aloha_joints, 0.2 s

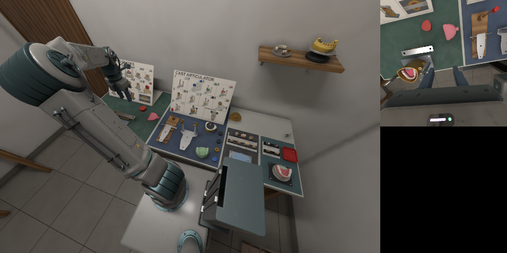R joints 8 33 -49 93 27 67 35, 448 -348 256, 0 1 -100, -99 15 0, 47. Torso joints 580. Base. Head -74 54. Camera -56 79 733, 17 -57 -80, -96 -28 0
[0.136, 0.571, -0.856, 1.621, 0.470, 1.169, 0.614, 0.42, 0.580, 0.000, 0.000, 0.000, -1.283, 0.934]

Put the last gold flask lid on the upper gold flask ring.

[0.148, 0.526, -0.907, 1.753, 0.471, 1.098, 0.530, 0.42, 0.581, 0.000, 0.000, 0.000, -1.283, 0.934]
